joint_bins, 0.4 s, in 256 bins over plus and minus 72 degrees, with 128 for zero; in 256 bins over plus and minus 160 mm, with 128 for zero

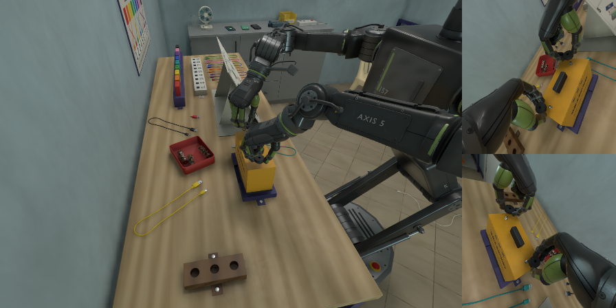R joints 84 39 -77 104 70 -67 32, 519 -81 157, -1 1 -100, 83 56 0, 20, tips 15 28 124, 24 63 126, 6 62 125, -10 42 60, -21 41 54. L joints 106 39 -106 105 78 -50 39, 518 80 156, 0 0 -100, -82 57 0, 18, tips 15 -31 124, 24 -64 125, 6 -64 125, -10 -43 56, -22 -42 51. Torso joints 369. Base. Camera 671 503 566, -13 -73 -67, -98 18 0

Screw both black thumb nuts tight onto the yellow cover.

128 127 128 129 126 128 130 12 128 128 128 128 128 128 128 128 128 128 128 128 128 128 128 128 126 128 130 126 127 132 9 128 128 128 128 128 128 128 128 128 128 128 128 128 128 128 128 128 128 128
